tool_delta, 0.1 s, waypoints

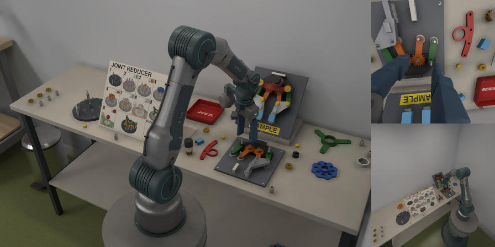R 176 970 1256, -3 100 4, -63 -5 77, 52. Base. Camera 1911, -3 59 81, 100 5 0

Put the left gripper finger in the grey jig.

R494541503499501485500 B500501500
